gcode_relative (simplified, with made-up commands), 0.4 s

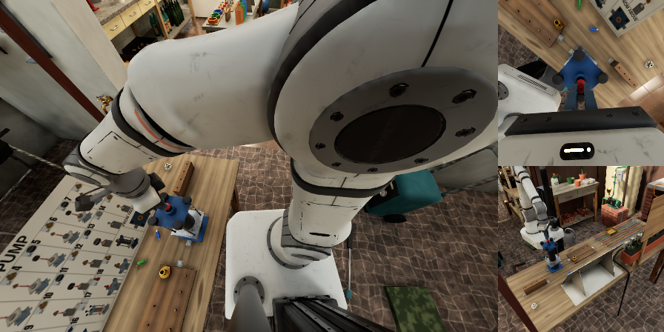R 160 390 328, 0 0 -100, 80 60 0, 11. Base. Camera -9 147 788, 52 -3 -85, -5 -100 0

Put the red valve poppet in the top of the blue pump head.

G91 G1 X-1.5 Y1.0 Z-11.6 A0.0 B0.0 C0.0 S8.5
